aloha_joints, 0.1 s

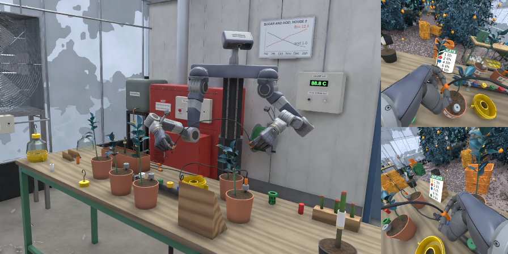R joints 21 21 18 88 52 -91 -8, 509 -258 233, 7 76 -65, 100 -8 2, 2, tips 18 34 106, 18 58 107, 6 46 62, -10 43 55, -22 42 51. L joints 66 48 -81 99 75 -53 29, 507 116 274, -8 -72 -69, -100 10 1, 2, tips 21 -34 107, 22 -56 108, 6 -46 63, -10 -43 55, -22 -42 51. Torso joints 762. Base. Camera 1997 62 624, -97 -16 -18, -17 99 3
[1.153, 0.831, -1.407, 1.728, 1.308, -0.918, 0.507, 0.02, 0.021, -0.034, 0.107, 0.022, -0.056, 0.108, 0.006, -0.046, 0.063, -0.010, -0.043, 0.055, -0.022, -0.042, 0.051, 0.367, 0.359, 0.307, 1.534, 0.905, -1.580, -0.134, 0.02, 0.018, 0.034, 0.106, 0.018, 0.058, 0.107, 0.006, 0.046, 0.062, -0.010, 0.043, 0.055, -0.022, 0.042, 0.051, 0.762, 0.000, 0.000, 0.000]

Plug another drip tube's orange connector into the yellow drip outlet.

[1.208, 0.694, -1.446, 1.630, 1.434, -0.881, 0.279, 0.00, 0.023, -0.050, 0.098, 0.022, -0.040, 0.096, 0.006, -0.046, 0.063, -0.010, -0.044, 0.056, -0.022, -0.042, 0.051, 0.413, 0.361, 0.353, 1.325, 0.981, -1.520, -0.272, 0.01, 0.019, 0.053, 0.095, 0.022, 0.040, 0.095, 0.006, 0.046, 0.061, -0.010, 0.043, 0.054, -0.022, 0.042, 0.051, 0.762, 0.000, 0.000, 0.000]
